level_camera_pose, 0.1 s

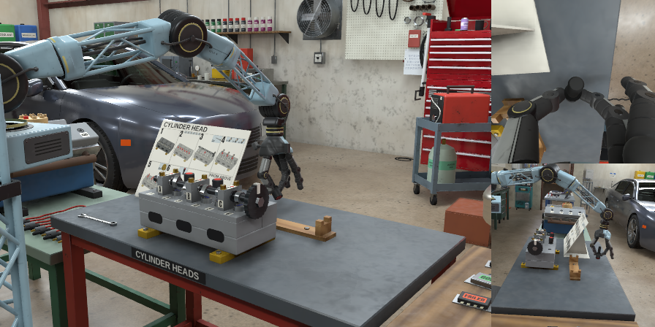R 102 462 1749, 2 99 -11, 73 6 68, 22, tips 0 -25 175, 30 94 176, 0 20 177, -30 95 176. Camera 524, 0 21 98, 100 0 0
R526615687502599489573506568022t500500500i500500500m500500500r500500500

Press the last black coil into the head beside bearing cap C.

R529617683523592469577502564007t500527488m500460479
